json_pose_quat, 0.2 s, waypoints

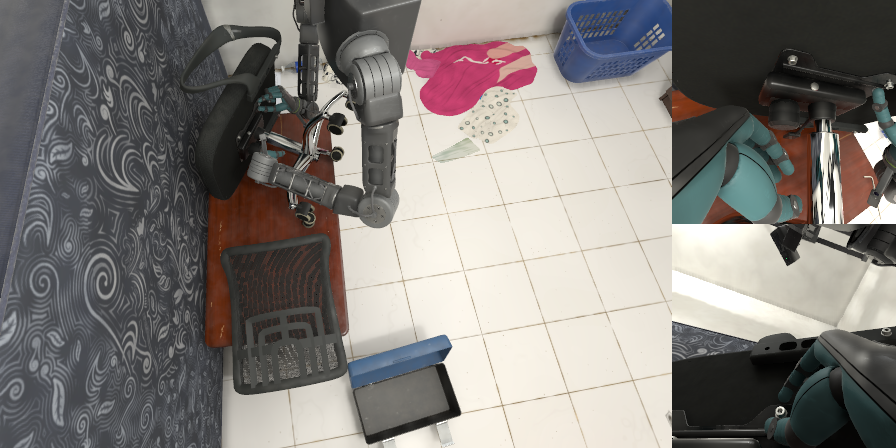R 287 -107 685, 97 11 20, -19 -10 98, 10, tips 17 29 124, 15 65 125, 7 43 70, -10 41 63. L 287 94 667, -69 -38 -62, -73 42 55, 22, tips 15 -29 124, 21 -66 126, 4 -66 125, -12 -66 122. Base. Camera 322 794 1839, -12 -32 -94, -95 32 1
{"right": {"position": [0.287, -0.107, 0.685], "rotation": [0.494, 0.438, 0.456, 0.597], "gripper": 0.010, "thumb": [0.017, 0.029, 0.124], "index": [0.015, 0.065, 0.125], "middle": [0.007, 0.043, 0.070], "ring": [-0.010, 0.041, 0.063]}, "left": {"position": [0.287, 0.094, 0.667], "rotation": [0.431, 0.536, -0.723, -0.058], "gripper": 0.022, "thumb": [0.015, -0.029, 0.124], "index": [0.021, -0.066, 0.126], "middle": [0.004, -0.066, 0.125], "ring": [-0.012, -0.066, 0.122]}, "base": [0.000, 0.000, 0.000]}

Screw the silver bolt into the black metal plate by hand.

{"right": {"position": [0.287, -0.106, 0.684], "rotation": [0.494, 0.438, 0.456, 0.596], "gripper": 0.015, "thumb": [0.015, 0.024, 0.124], "index": [0.015, 0.066, 0.125], "middle": [0.006, 0.043, 0.073], "ring": [-0.010, 0.040, 0.066]}, "left": {"position": [0.288, 0.093, 0.667], "thumb": [0.015, -0.028, 0.124], "middle": [0.004, -0.066, 0.124]}}
